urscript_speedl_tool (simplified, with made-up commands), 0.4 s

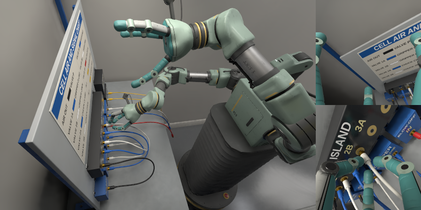R -165 662 466, -81 57 -17, 55 82 12, 20, tips 0 -17 147, 15 9 147, -16 9 147. L -53 196 347, -96 17 -21, -21 0 98, 142, tips 0 82 147, 71 -41 147, -71 -41 147. Base. Camera 1732, 6 74 67, 100 -8 0

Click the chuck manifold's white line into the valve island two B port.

right: speedl(in_tool([0.000, 0.006, 0.011, 0.65, 0.00, 0.00]), a=5)
right: rq_move(223)
right: set_thumb([0.000, 0.000, 0.000])
right: set_index([-0.001, -0.003, 0.000])
right: set_middle([0.000, 0.000, 0.000])
left: speedl(in_tool([0.000, 0.001, 0.000, 0.00, 0.00, 0.00]), a=5)
left: rq_move(0)
left: set_thumb([0.000, 0.000, 0.000])
left: set_index([0.000, 0.000, 0.000])
left: set_middle([0.000, 0.000, 0.000])
set_base([0.000, 0.000, 0.000])
